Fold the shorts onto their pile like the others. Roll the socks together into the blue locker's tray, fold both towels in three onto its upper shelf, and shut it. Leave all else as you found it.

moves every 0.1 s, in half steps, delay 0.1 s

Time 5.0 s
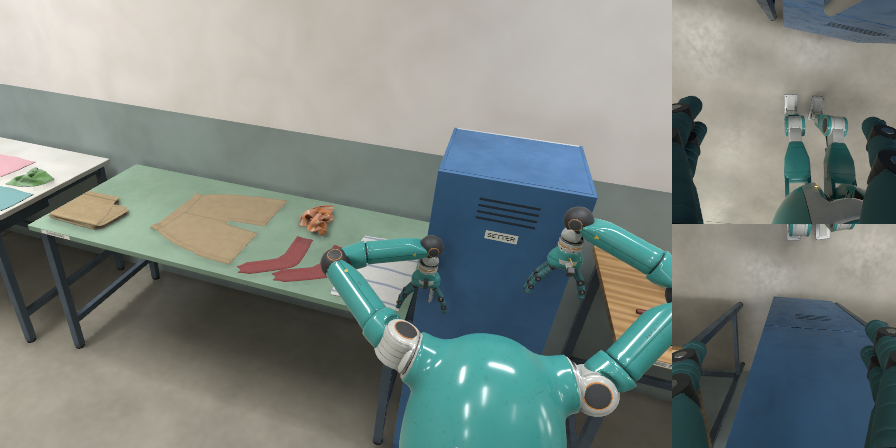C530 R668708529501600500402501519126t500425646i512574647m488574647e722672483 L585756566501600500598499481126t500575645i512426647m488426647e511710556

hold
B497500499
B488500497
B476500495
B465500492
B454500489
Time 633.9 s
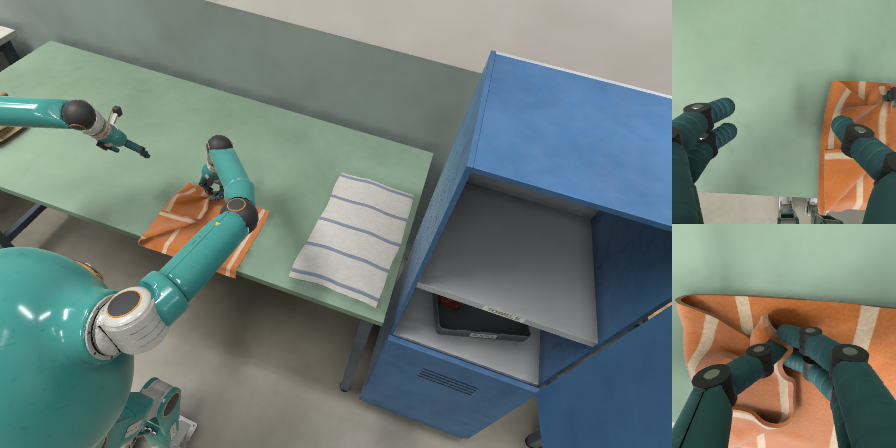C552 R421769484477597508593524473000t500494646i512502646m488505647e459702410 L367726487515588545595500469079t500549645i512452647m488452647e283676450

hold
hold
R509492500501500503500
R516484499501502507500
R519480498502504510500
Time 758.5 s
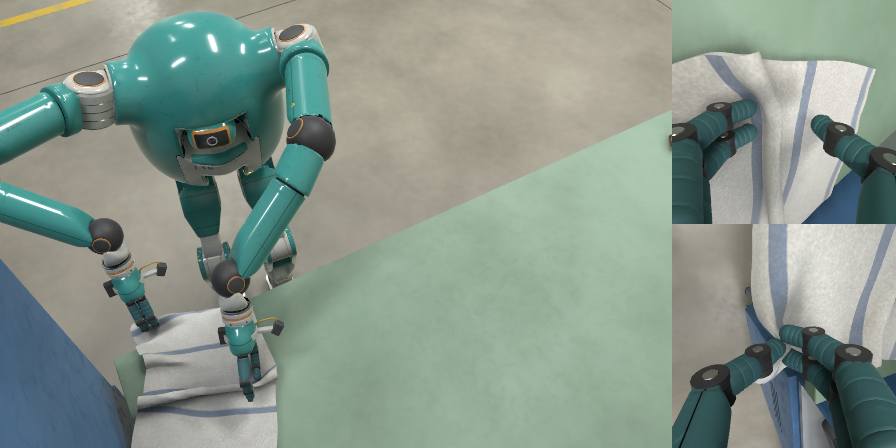C553 R383787404518593468542463417000t500493645i512504646m488505647e310692434 L441783364507584446510445417044t500531645i512470646m488470646e475702453

R509490489496500499500 L512502486
R503498497 L506504494
hold
hold
hold
hold
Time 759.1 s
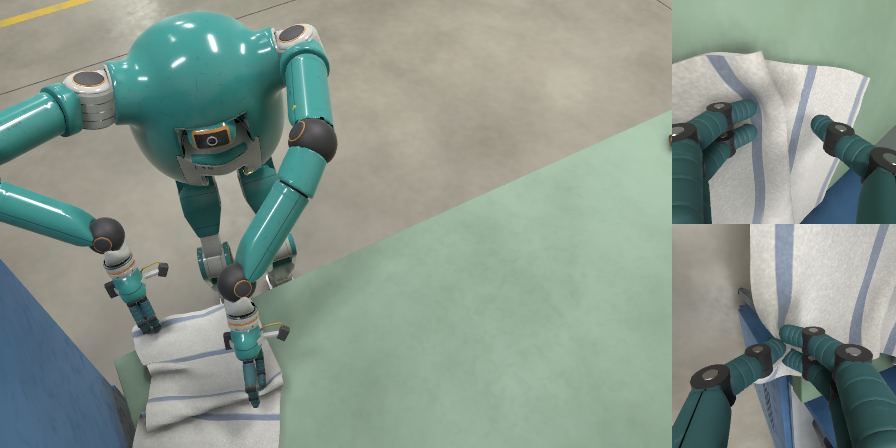C553 R384787403518593467541462417000t500493645i512504646m488505647e311692433 L442783363507583444510444418044t500531645i512470646m488470646e475703453

R499502498
hold
Lm500499501
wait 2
L499484503502500499500
L497466505504500501500
L497456505504500501500i500500501
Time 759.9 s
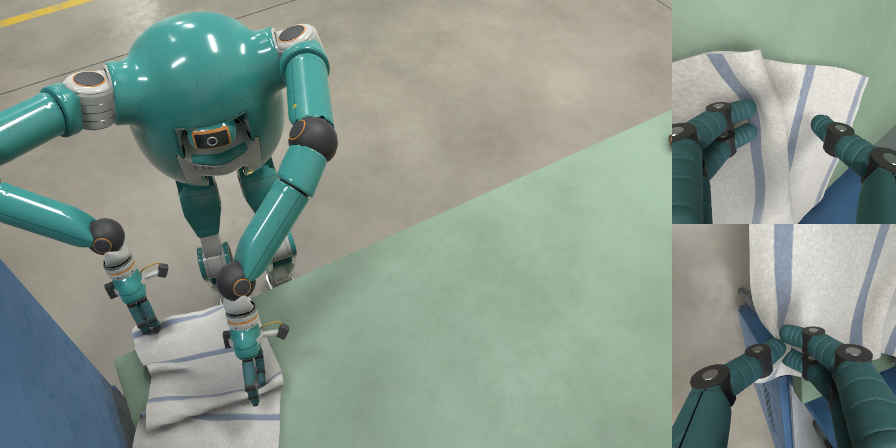C553 R384787403518593467541462417000t500493645i512504646m488505647e311692433 L442779364506584446510445417045t500531645i512469647m488469647e476701453

R500500500 L497458509504500501500i500501500m500501499
L490470533504496501500
L483480556504492501500
L480486568506490500500
L480488568506490500500e501450515
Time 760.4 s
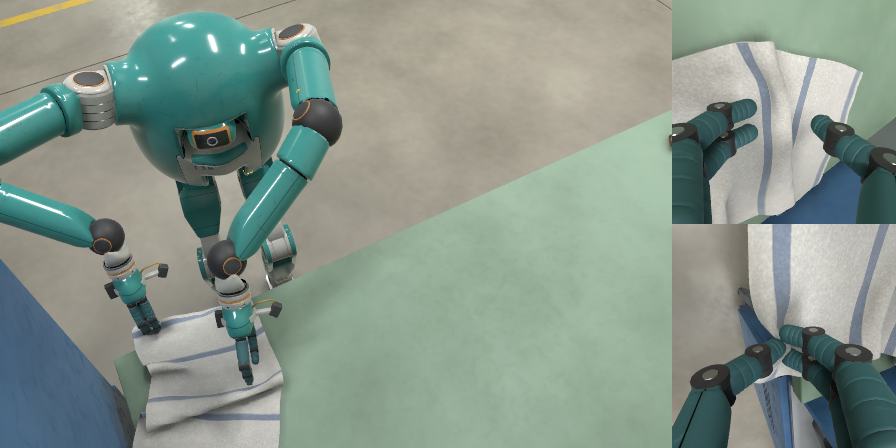C553 R384787403518593467541462417000t500493645i512504646m488505647e311692433 L439772374508586450514449415044t500531645i512470647m488470646e478691456

L481490569507490502500
L479490570507490502500
L478486568506490500500
L479488570506490500500
L480488568507490502500
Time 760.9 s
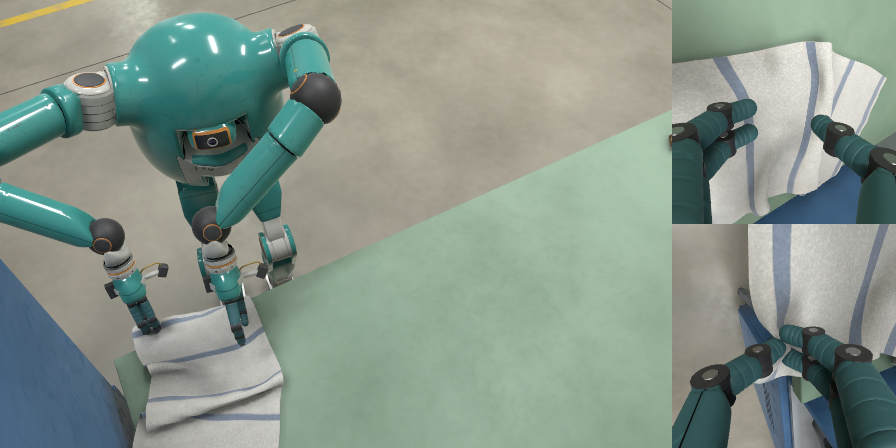C553 R384787403518593467541462417000t500493645i512504646m488505647e310692433 L433769394512589455523453414044t500531645i512470647m488470646e478680460

L477490566507490502500
L474500563507488502500
L469508561507488502500e473486502
L467512559507488502500
L468512557505488503500
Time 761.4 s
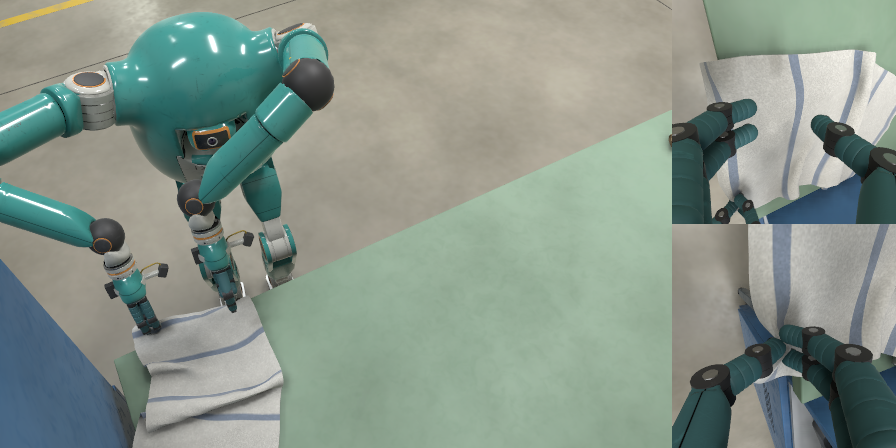C553 R384786403518592467541462417000t500493645i512504646m488505647e311692433 L426769411515591461533459415044t500531645i512470647m488470646e473674461

L469516561507488502500
L469512554507488502500
L481508533
L495502510
hold
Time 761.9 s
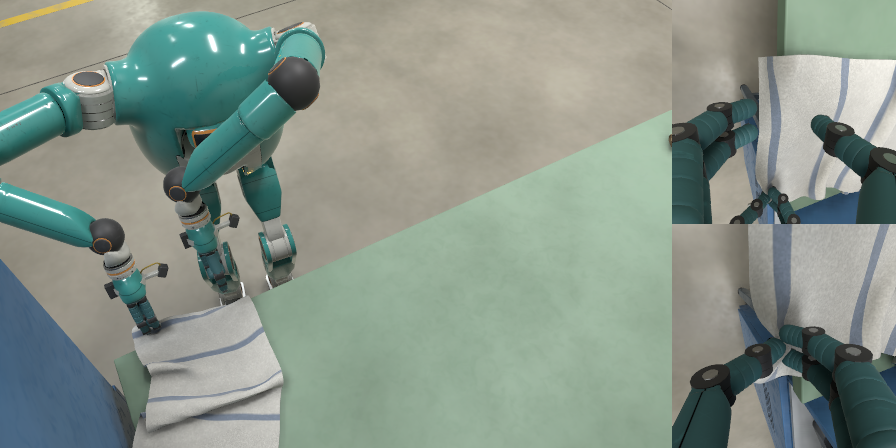C553 R383787403518593467541462417000t500493645i512504646m488505647e311692433 L420772422516593466540463416044t500531645i512470647m488470646e469674461

hold
L500500500
hold
L500502500497500499500t500504500i500496500m500495500
L497512505491502497500t500505500i500495500m500494500
L497524511483506493500i500495500
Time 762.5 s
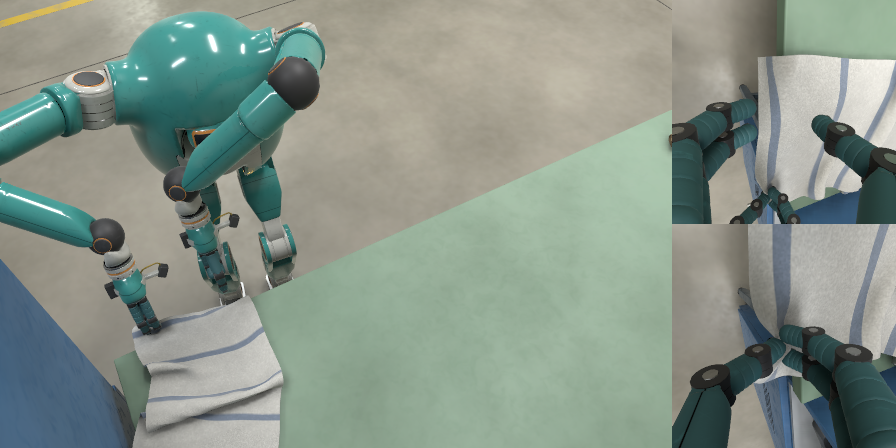C553 R384787403518593467541462417000t500493645i512504646m488505647e311692433 L420773422517592464539460417049t500534645i512467647m488467646e467674461

L496530514479508492500e454498502
L495530512479506492500
L497530511478506490500
L497532511478506490500
L498532513478508490500
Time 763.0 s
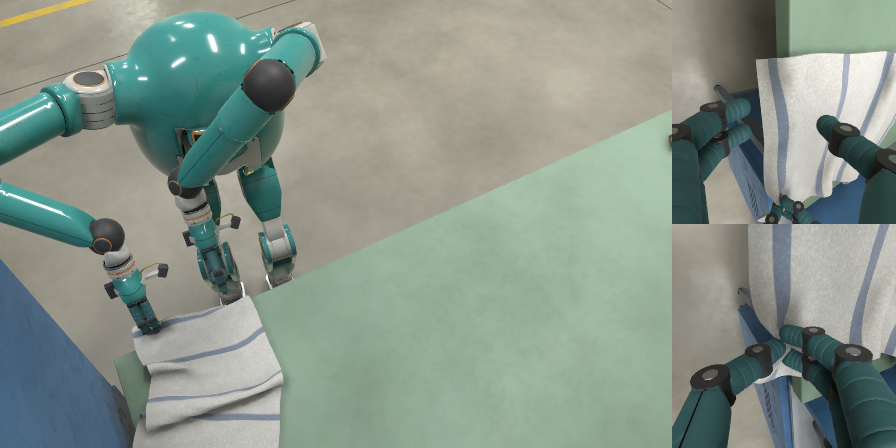C553 R384787403518593467541462417000t500493645i512504646m488505647e311692433 L419781425521581445530441425054t500536645i512465647m488465646e455676461

L497530511480506492500
L498530507480504492500
L500530500480502492500e464542493
Re502498499 L501530497481500494500e480554483
L501530497481500494500e494566481
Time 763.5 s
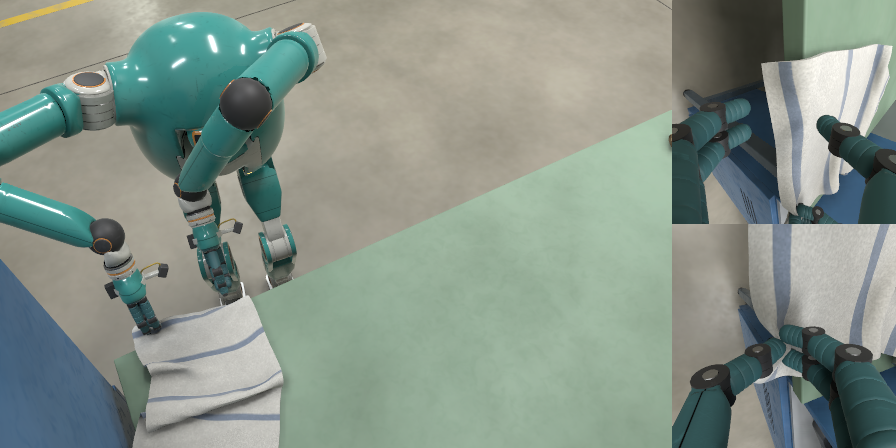C553 R383787403518593467541462417000t500493645i512504646m488505647e311692433 L419789426525567431522426436054t500536645i512465647m488465646e446687459

R502498499500500500500e502496499 L501528497481500494500e491564486
L501530497483500493500e496566487
L503514489488500495500e504540492
L506512487e518530490
L508496479498500501500e525510492
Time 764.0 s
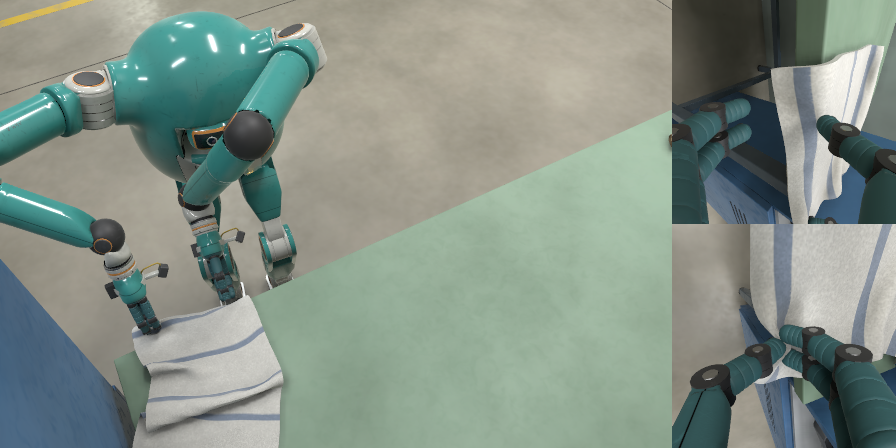C553 R384787403518593467541463417000t500493645i512504646m488505647e311692433 L420794423528557423519418446054t500536645i512465647m488465646e446700455

L508502480e525512492
L508498479e523508494
L506500481e523508494
L506500481
L507502483
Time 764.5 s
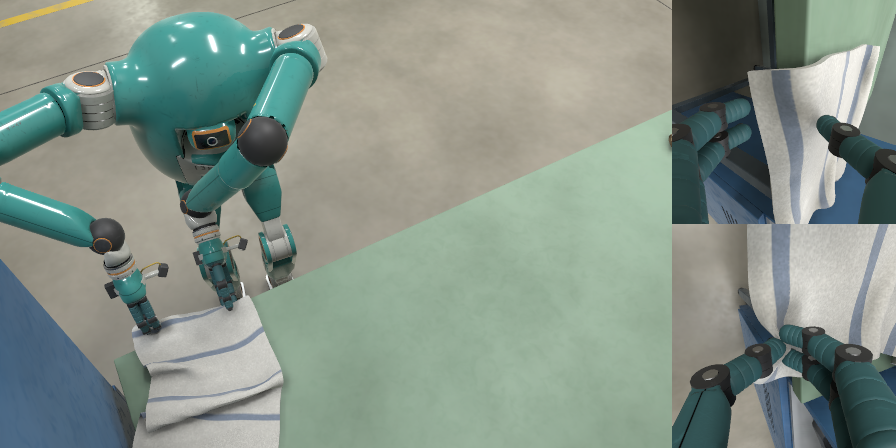C553 R384787403518593467541463417000t500493645i512504646m488505647e311692433 L422794418528557423519418446054t500536645i512465647m488465646e452702454

L505500488
hold
L500500500
hold
Lt500496500i500504500m500504500
L501496497t500495500i500505500
L501494496503500501500i500505500m500505500
L501494496507500502500t500495500i500505500m500505500
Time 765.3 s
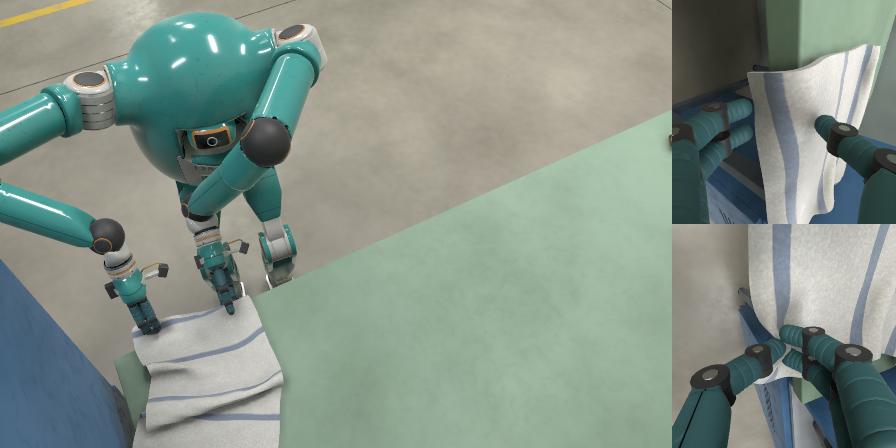C553 R384787403518593467541462417000t500493645i512504646m488505647e311692433 L423794416528558423519418446048t500533645i512468647m488467646e454702454

L501494497509500503500t500496500i500505500m500505500
L500494500508500504500t500495500i500505500m500504500
L499494503508500504500t500496500i500505500m500504500
L499494503509500503500t500496500i500505500m500504500
L501492502509500501500t500496500i500505500m500504500
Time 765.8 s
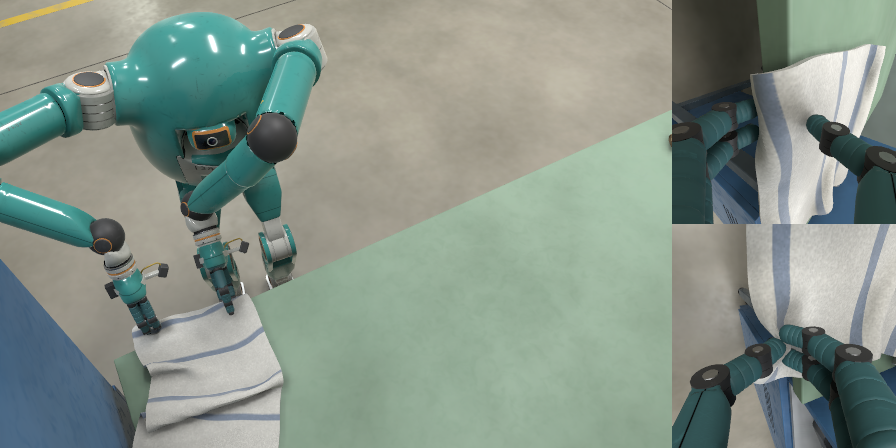C553 R384787403518593467541462417000t500493645i512504646m488505647e311692433 L423792416526565428522424439034t500526645i512476647m488474646e458698454

L501492502509500503500t500496500i500505500m500504500
L498492501509500503500t500496500i500505500m500504500
L498492501509500503500t500496500i500505500m500504500
L499494503512500505500t500496500i500505500m500504500
L501492502512500505500t500496500i500505500m500504500
